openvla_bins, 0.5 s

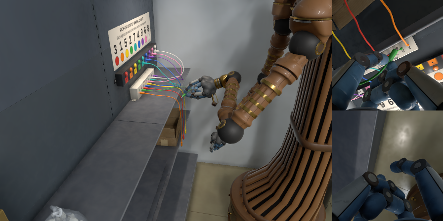R 385 318 2003, -24 81 54, 70 53 -48, 0, tips 0 27 136, 20 1 179, 0 -24 92, -20 0 178. L 126 -105 1473, -87 25 43, -18 66 -73, 0, tips 0 -28 136, 11 0 178, 0 25 91, -10 0 178. Base. Camera 1641, -5 -88 -48

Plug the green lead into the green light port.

128 128 128 128 128 128 0 128 128 128 128 128 128 128 128 128 128 128 128 116 95 115 71 158 158 0 128 128 128 128 128 128 128 128 128 128 128 128 128 128 128
